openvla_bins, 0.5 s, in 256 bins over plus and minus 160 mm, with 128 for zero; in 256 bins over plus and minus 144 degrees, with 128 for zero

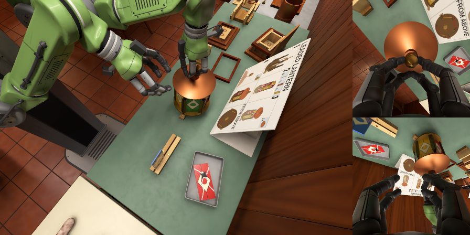R -40 -106 482, 65 30 70, -3 -91 42, 47, tips 18 -32 147, 18 32 146, -18 31 147, -18 -31 147. L 52 -159 575, 1 43 90, 43 81 -39, 20, tips 19 18 146, 18 -18 146, -18 -5 147, -18 5 147. Base. Camera 703, -1 -42 -91

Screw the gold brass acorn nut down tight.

128 128 128 128 128 128 95 128 128 128 128 128 128 128 128 128 128 128 128 127 122 131 128 138 150 44 128 144 135 128 104 139 128 103 143 128 153 143 128 128 128
